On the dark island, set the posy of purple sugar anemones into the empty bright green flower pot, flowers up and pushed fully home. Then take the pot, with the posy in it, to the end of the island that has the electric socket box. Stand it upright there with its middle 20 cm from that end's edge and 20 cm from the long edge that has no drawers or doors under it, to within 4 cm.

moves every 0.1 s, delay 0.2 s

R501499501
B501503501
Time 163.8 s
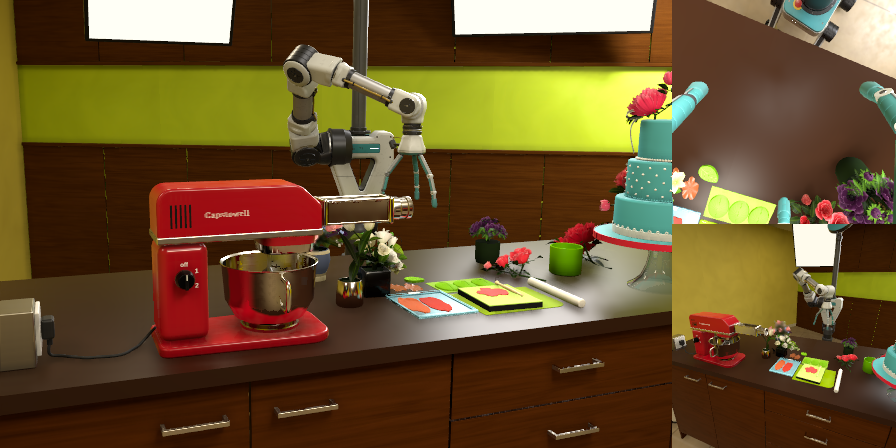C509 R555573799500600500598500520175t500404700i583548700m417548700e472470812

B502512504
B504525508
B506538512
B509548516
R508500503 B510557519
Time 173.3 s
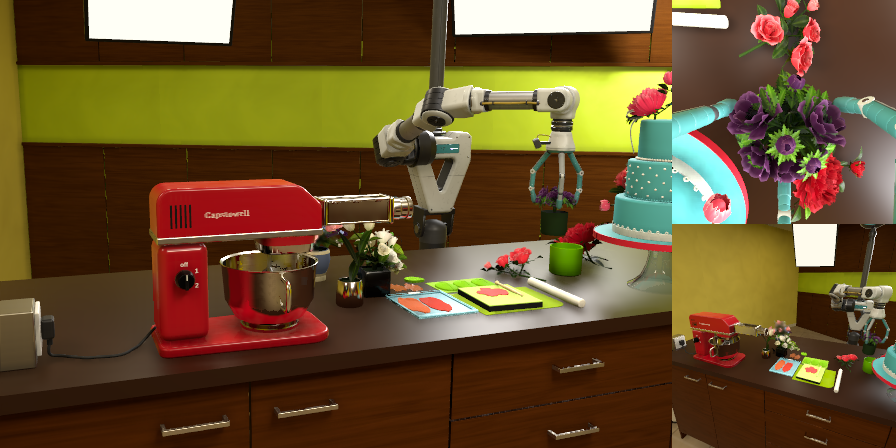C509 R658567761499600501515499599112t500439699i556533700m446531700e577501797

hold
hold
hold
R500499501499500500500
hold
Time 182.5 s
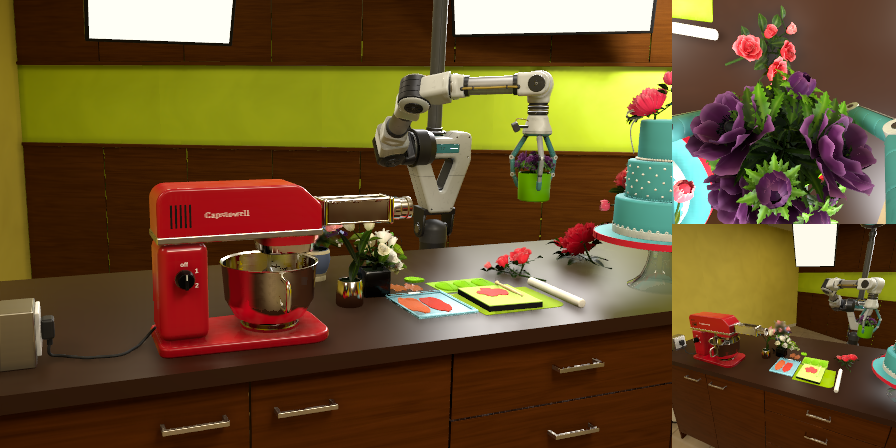C509 R641555774500600499507501600082t500446699i540523699m463521699e556491797

R458472531e457488510
R467478525e467492508
R476482519i460483490m539485490e475496506
R486488512501500501500e485498504
Re493499502
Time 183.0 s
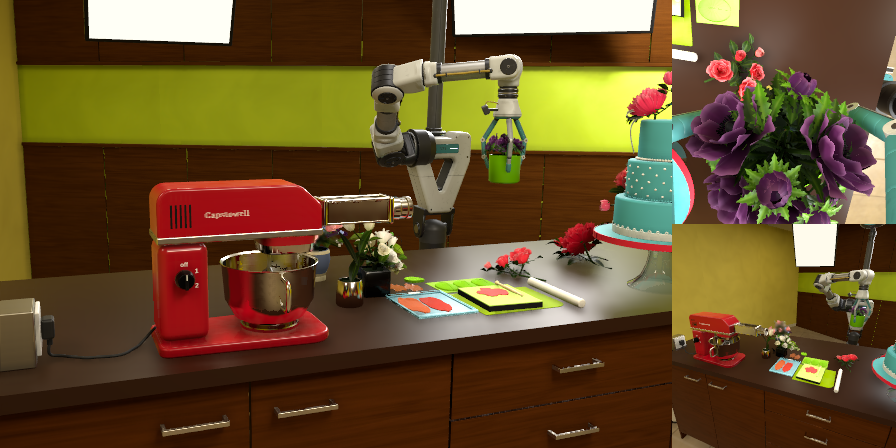C509 R623544786501600499507501600082t500446699i540524699m463522699e536484800

hold
hold
hold
B500498500
Rm540486490 B500493500
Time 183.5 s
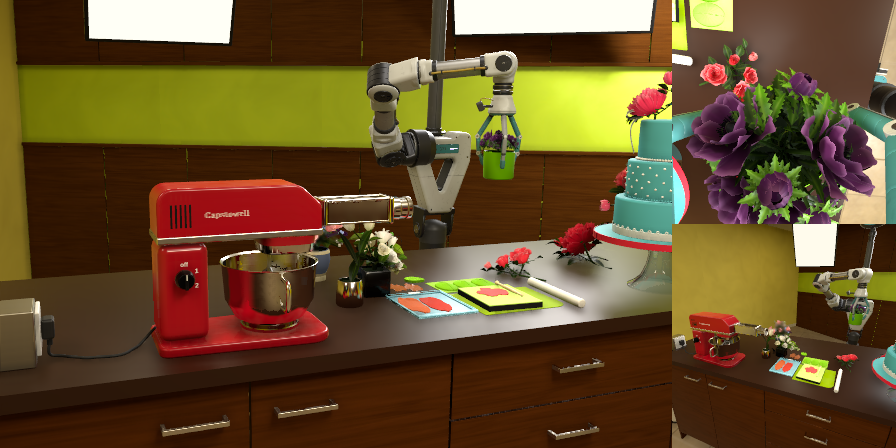C509 R620543788500600500507500600082t500447699i540524699m463522699e533483802

R500498502 B499488500
B499482500
Rt500520498i461484490m540485489 B499477500
B499471500
B498467500
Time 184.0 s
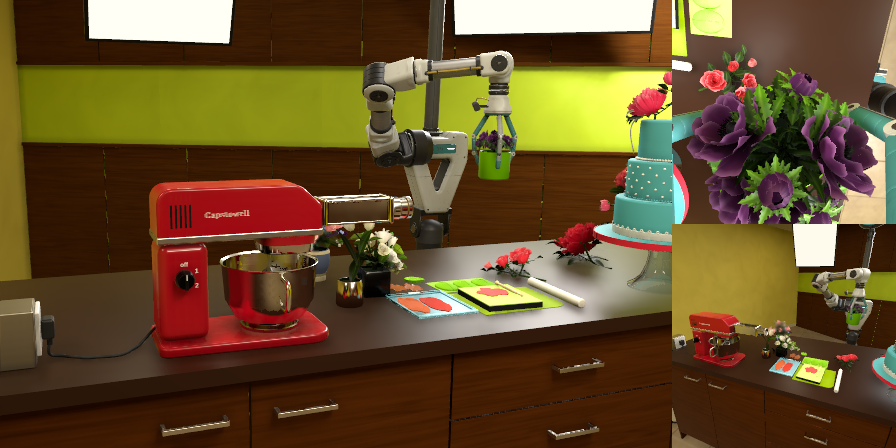C509 R615542787499600500507500600082t500447699i540525699m463523699e528483800

Ri460483490 B498462500
B497458500
B497453500
B497449500
B497445500
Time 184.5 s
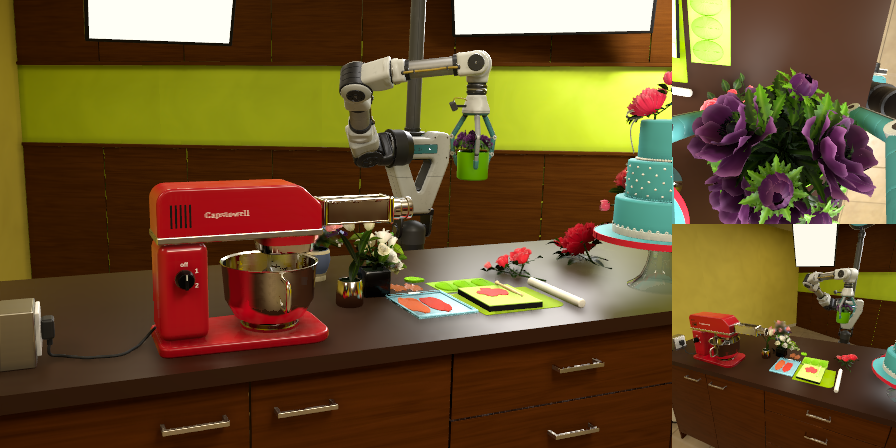C509 R597543781499600500507500600082t500447699i540525699m463523699e511483795

B497441500
B497438500
Rt500519498i460484490m540486489 B497435500
B496432500
B496429500
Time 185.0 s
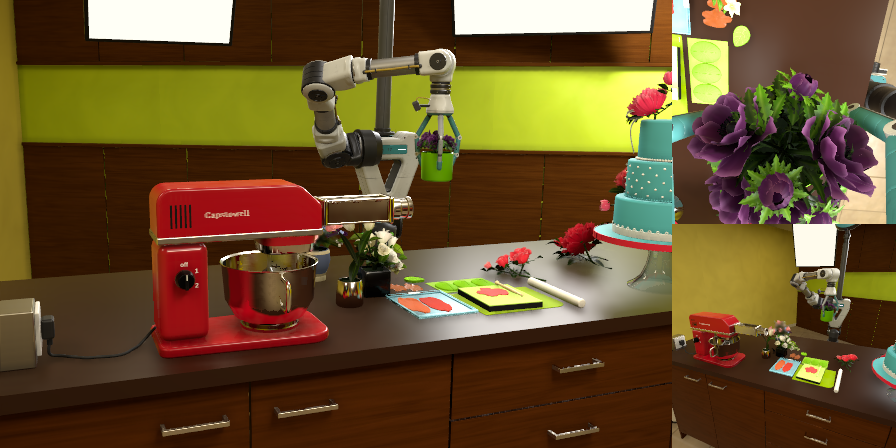C509 R568543772500600500507500600082t500447699i540525699m463523699e484483786

B496428500
B496426500
B495424500
B495423500
Rt500518499i460485490m540487490 B496423500
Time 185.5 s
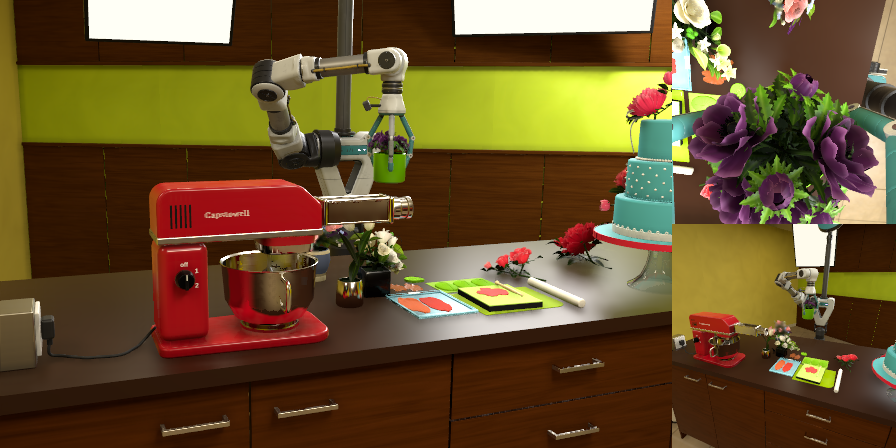C509 R532543760500600500507500600082t500447699i540525699m463523699e448483775

B496423500
B496423500
B496423500
B496424500
B496426500
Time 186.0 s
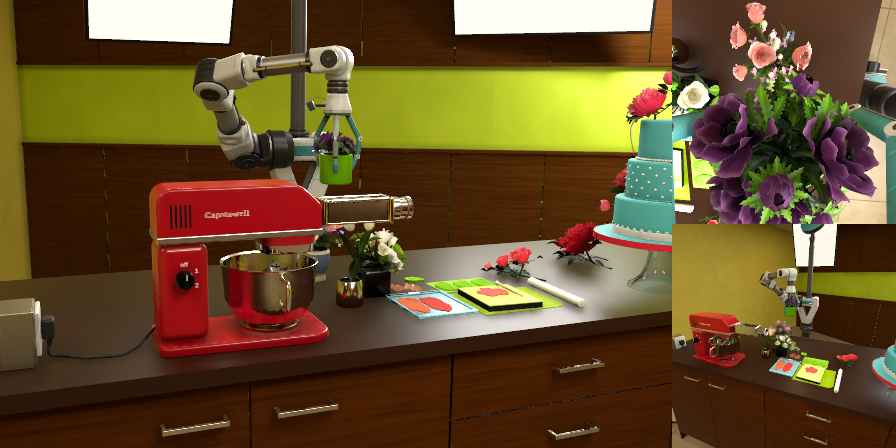C509 R494543748500600500507500600083t500448699i540526699m463524699e410483762

B496428500
Rt500516499i459485490m540486489 B496429500
B496432500
B496434500
Ri458484489m540487489 B496438500
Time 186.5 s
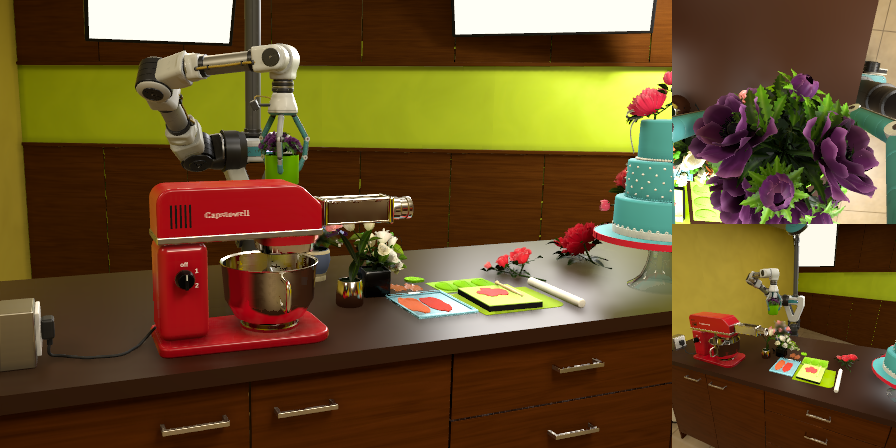C509 R458543736500600500507500600083t500448699i540526699m463523699e374483751

B497441500
B497445500
Ri459485490m541487489 B497448500
B497452500
B498457500
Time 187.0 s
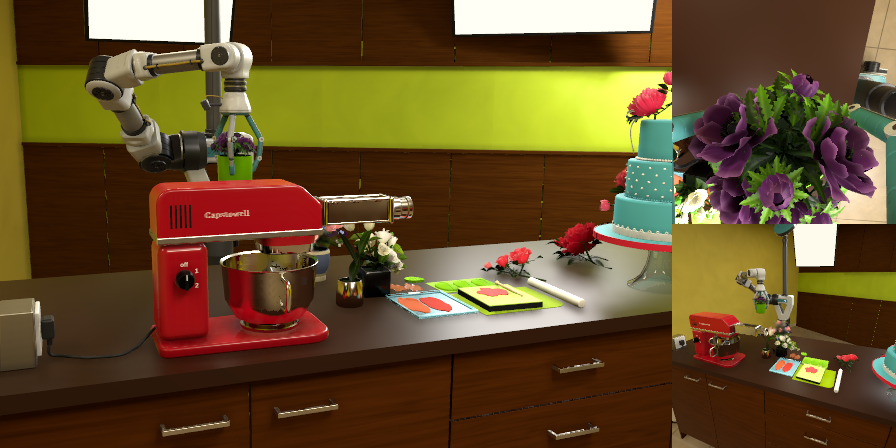C509 R428543727500600500506500600083t500448699i540526699m463524699e344483741

B498462500
B498467500
B498472500
B499477500
B499482500
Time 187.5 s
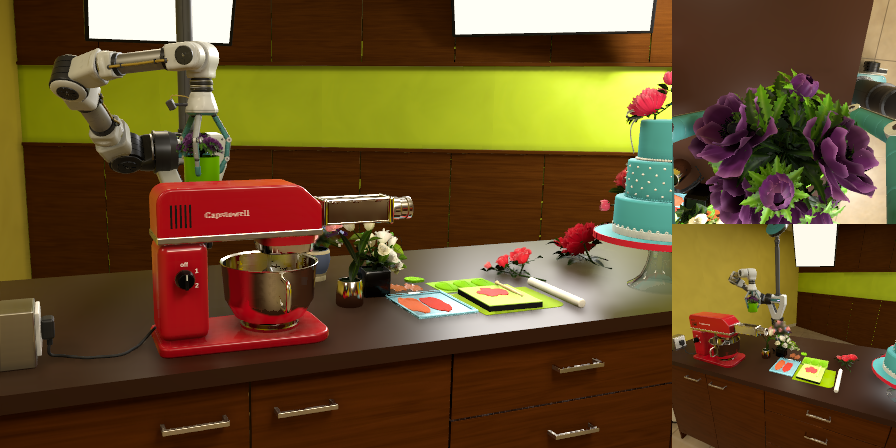C509 R408543720500600500507500600083t500448699i540526699m464524699e324483734

B500487500
Rt500515499i458485490m541488490 B500492500
hold
hold
Rm542487489
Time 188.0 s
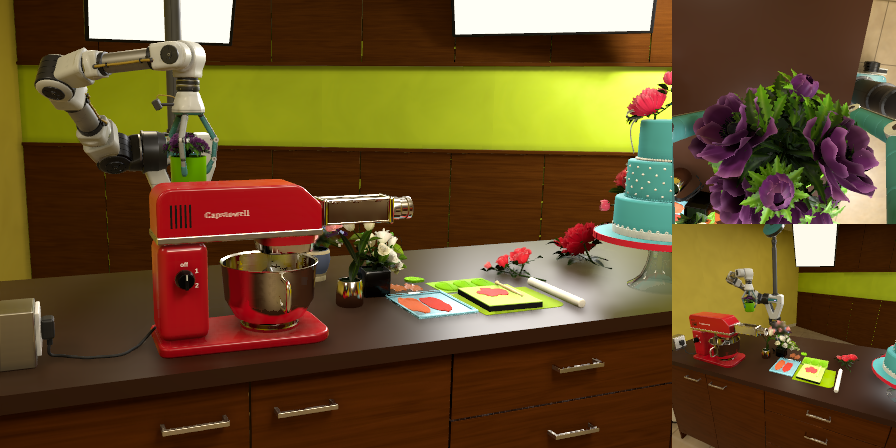C509 R401543718500600500507500600083t500448699i540526699m464524699e316483731

hold
hold
hold
R490504498
R479510494
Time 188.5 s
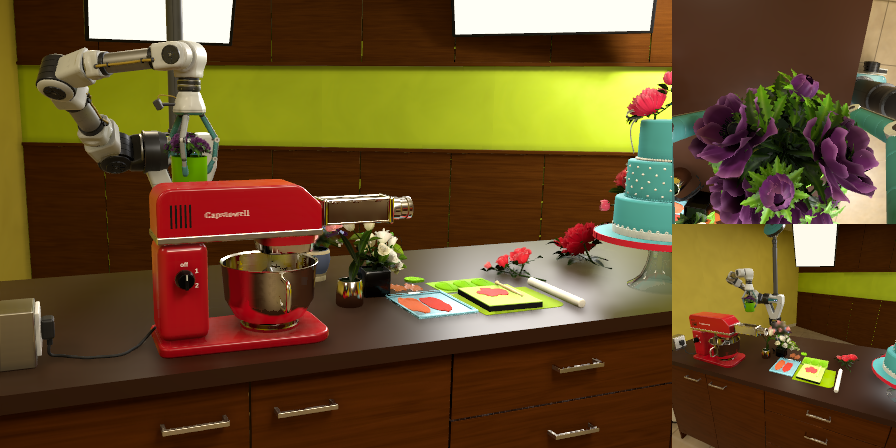C509 R402543718500600500507500600083t500448699i540526699m463524699e315483731

R464519488
R454524484
R447528482t500514499i458485489m542488489
R445530482
R445530482e449525506
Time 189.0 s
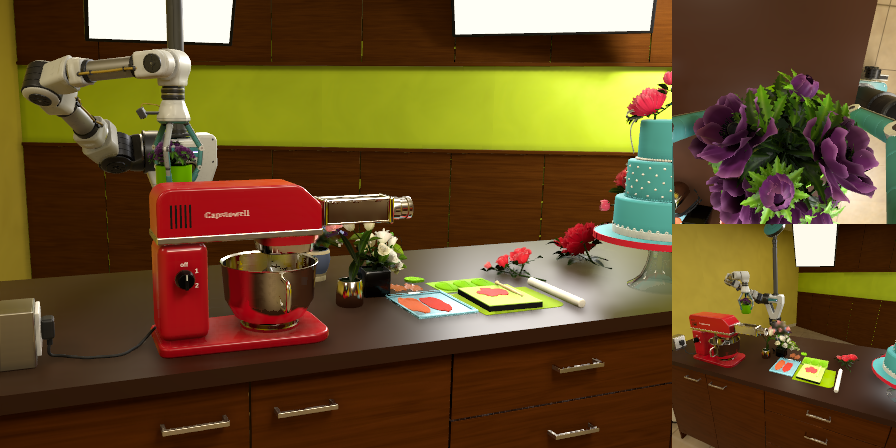C509 R390549713500600500507500600083t500448699i540526699m463524699e305487730

R445530482e451526508
R446530481e453526510
R445530481e453529512
R445531481e455529514
R445530481t500513499i458486489e457528516
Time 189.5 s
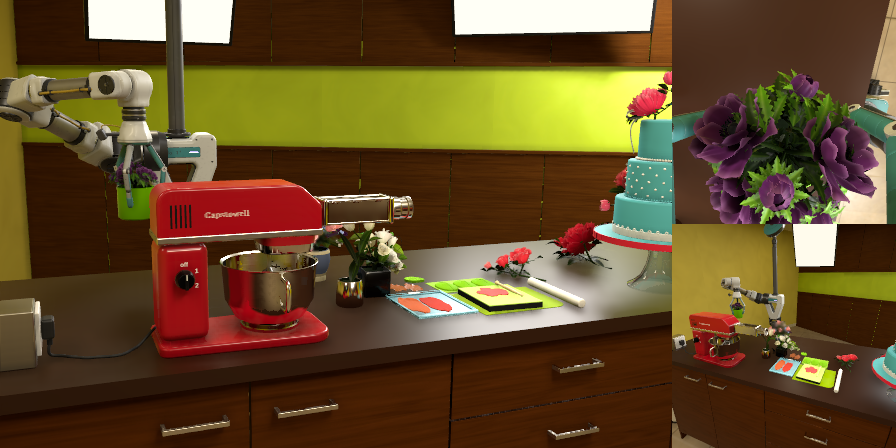C509 R367562705500600500507500600083t500448699i540526699m464524699e285497732

R446531482
R447532483500500500500
R451538484
R456544485i457486489
R464551488
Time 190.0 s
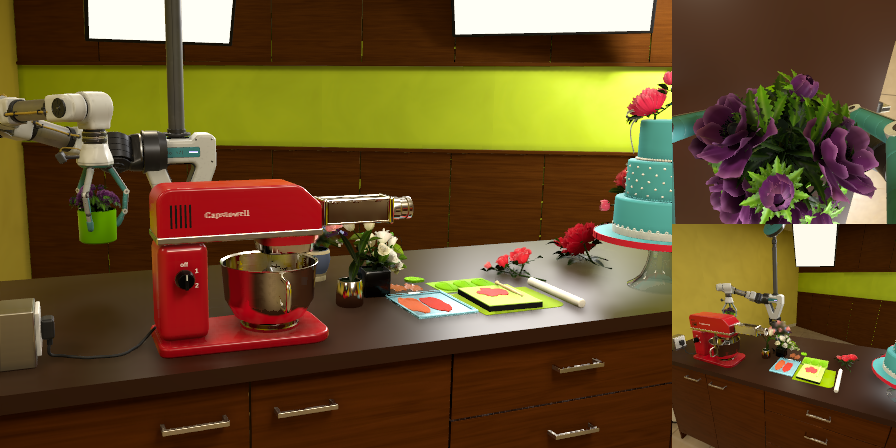C509 R345576696500600500506500600083t500448699i540526699m464524699e268509738

R473555491e483524509
R483554495e490518505
R491548498
R497537500
R500525501
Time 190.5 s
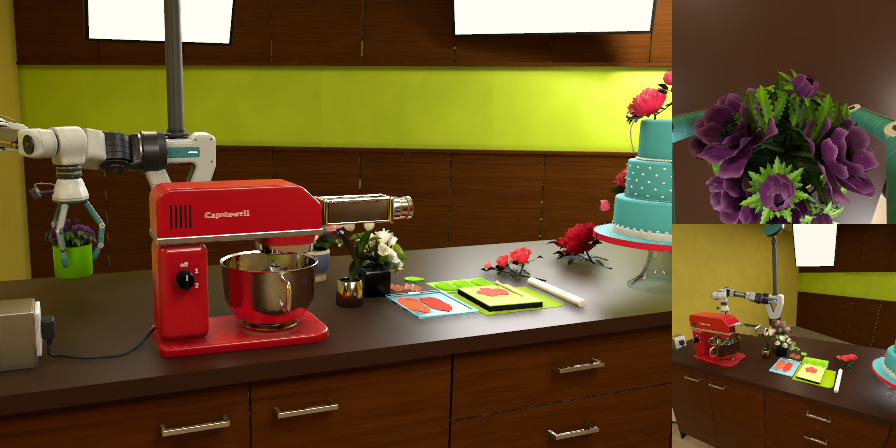C509 R332598691500600501506499600083t500448699i540526699m463524699e259519742

R500516502
R501510502
R501505502
hold
Ri458486490m541489489
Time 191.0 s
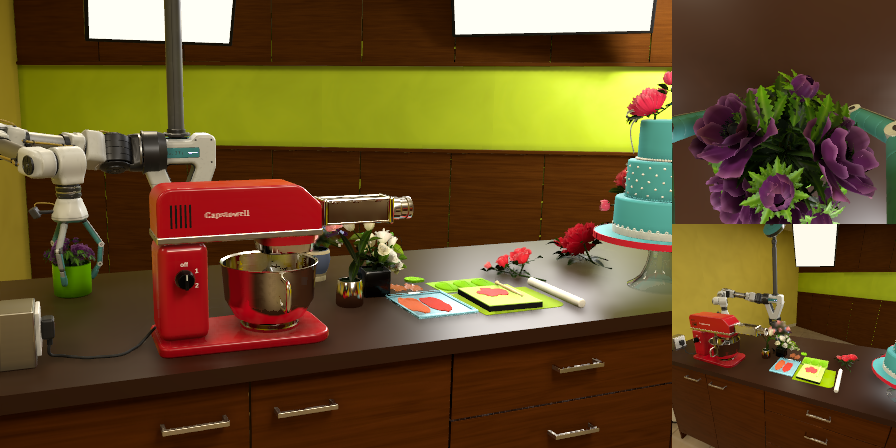C509 R331608691500600500507500600083t500448699i540526699m463524699e259523741

Rm542488489
hold
hold
R501498501
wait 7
Ri457486489
hold
hold
Ri458486489m541489489
Rt500510500i467486493m532487493
Rt500504500i487496499m513496499
Rt500499500i500501500m500501500
Rt500499500i501501500m499501500
Rt500498500i501501500m499501500
Rt500498500i501501500m499501500
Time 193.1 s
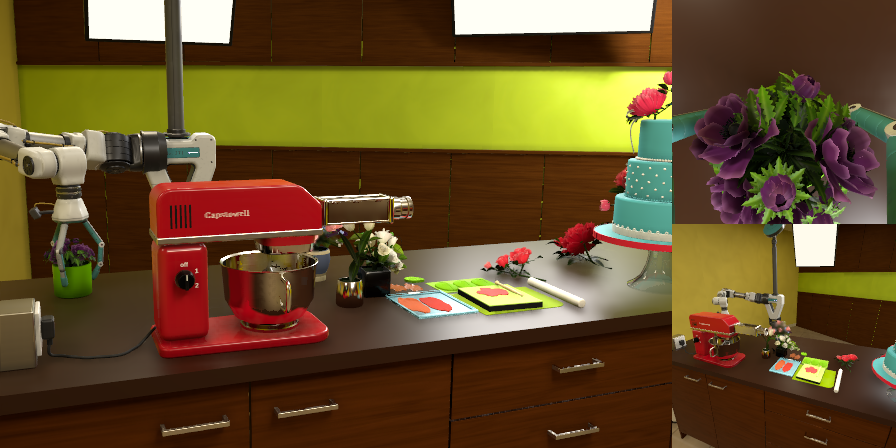C509 R331608691500600500506500600087t500446699i542527699m461525700e259523741

Rt500495500i505503500m496503500
Rt500491500i510504500m487507500
Rt500487500i514506500m483508500
Rt500484500i515506500m482509499
Rt500483500i515507500m484508499
Rt500484500i515508500m485508500
Rt500491500
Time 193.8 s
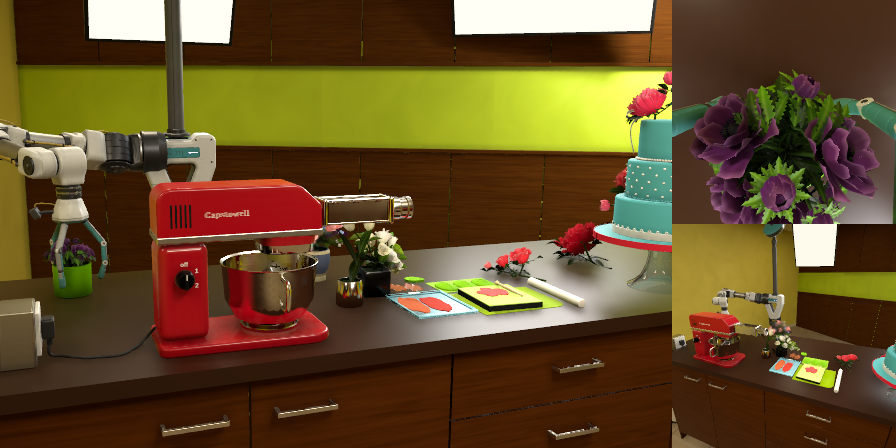C509 R331608691500600500506500600121t500430699i557534700m444534700e259523741

Rt500498500
hold
R500490502
R501479502
R501461501
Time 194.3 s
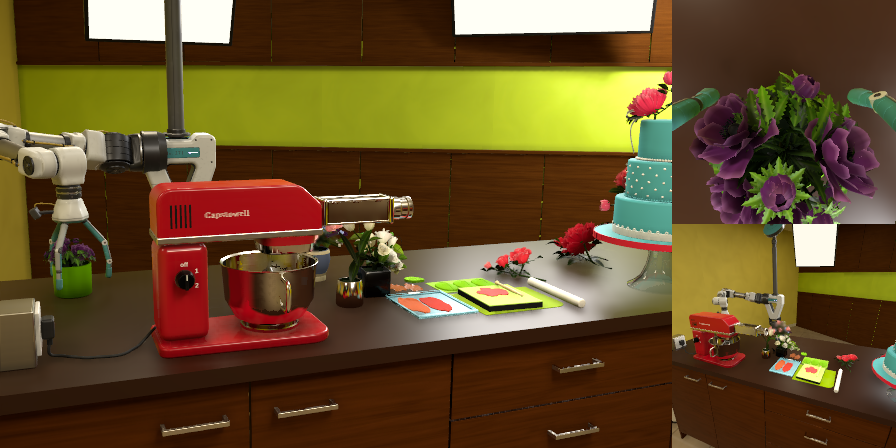C509 R331608691500600500506500600153t500417699i571542700m429542700e259523741

R501448502
R501438501
R500435502e501483504
R501434503e503481503
R502434506e504479503
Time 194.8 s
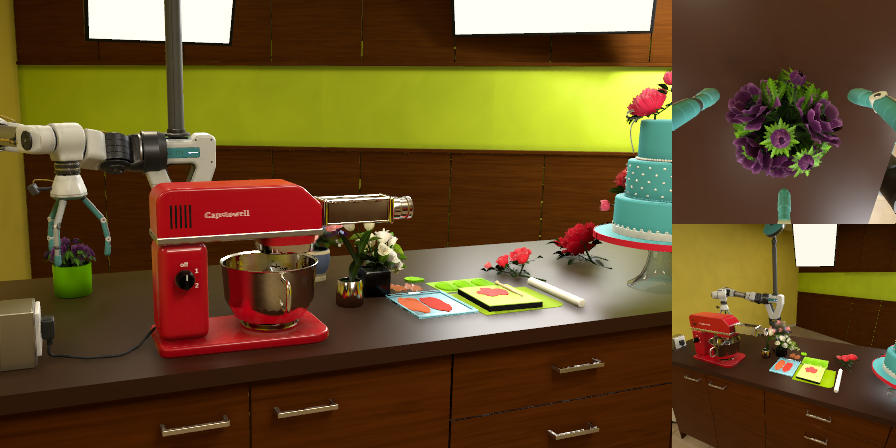C509 R331591691501600500507500600153t500417699i571542700m429542700e259520743

R505437514e503480504
R507441523
R509450531
R509459534
R509470530
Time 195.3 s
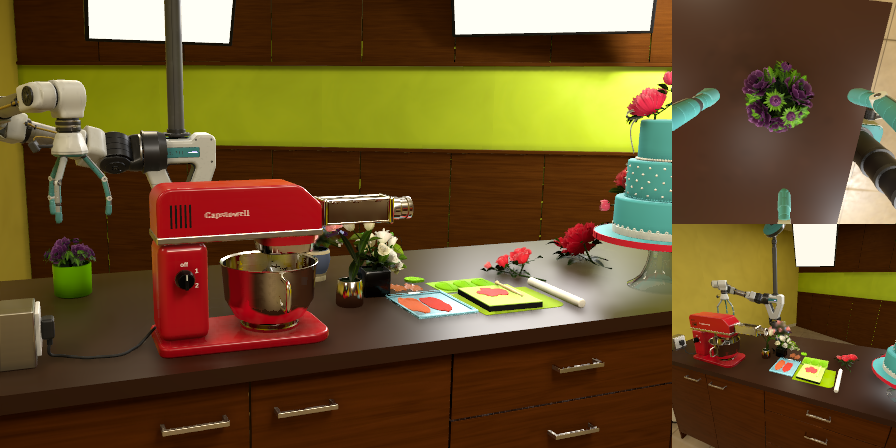C509 R333566695501600500507500600153t500417699i571542700m429542700e260511744

R507478524
R505487515
R503493509
hold
R501498502
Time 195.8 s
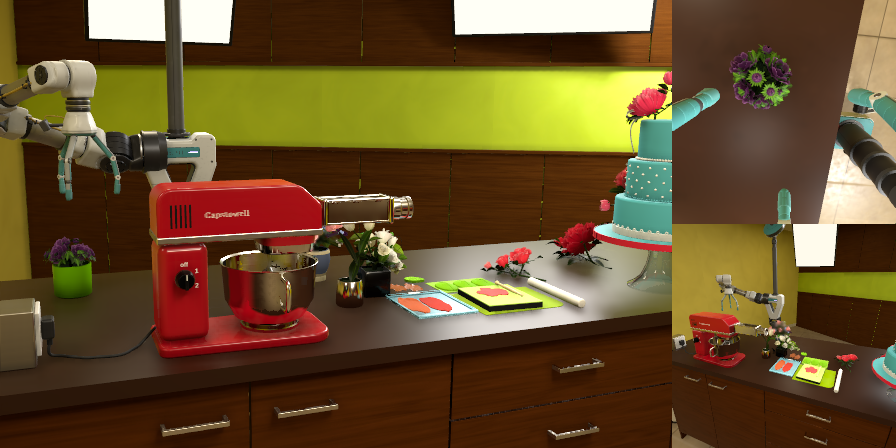C509 R335555705500600500507500600153t500417699i571542700m429542700e260507746

hold
hold
hold
hold
hold
